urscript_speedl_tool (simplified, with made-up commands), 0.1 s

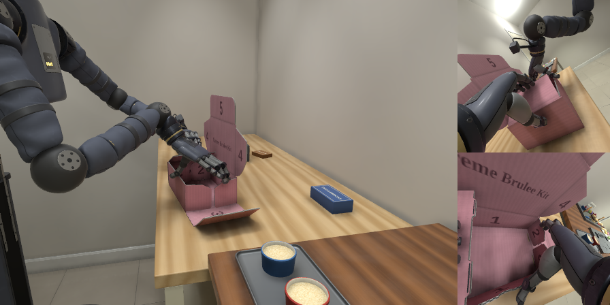R -86 288 796, 3 100 0, 97 -3 -24, 96, tips 15 -36 106, 21 130 107, 4 130 108, -13 131 104, -30 124 84. L -146 259 955, 26 74 -62, -28 67 68, 80, tips 15 1 124, 21 -94 125, 4 -95 125, -13 -95 122, -28 -96 107. Base. Camera 357, 0 25 97, 100 0 0

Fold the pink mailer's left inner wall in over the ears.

right: speedl(in_tool([0.000, 0.000, 0.000, 0.00, 0.00, 0.00]), a=5)
right: rq_move(0)
right: set_thumb([0.000, 0.000, 0.000])
right: set_index([0.003, 0.002, 0.009])
right: set_middle([0.000, 0.000, 0.000])
right: set_ring([0.000, 0.000, 0.000])
right: set_little([0.000, 0.000, 0.000])
left: speedl(in_tool([0.000, 0.000, 0.000, 0.00, 0.00, 0.00]), a=5)
left: rq_move(42)
left: set_thumb([0.000, 0.000, 0.000])
left: set_index([0.000, 0.000, 0.000])
left: set_middle([0.000, 0.000, 0.000])
left: set_ring([0.000, 0.000, 0.000])
left: set_little([0.000, 0.000, 0.000])
set_base([0.000, 0.000, 0.00])
